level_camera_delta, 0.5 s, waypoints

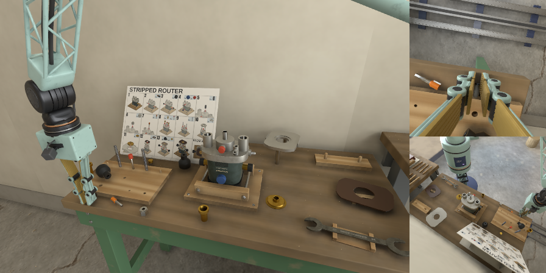R -405 490 586, -1 100 0, -96 -1 27, 11. Base. Camera 1276, -3 45 89, 100 6 0

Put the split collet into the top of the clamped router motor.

R498493500500500500489 B500500500
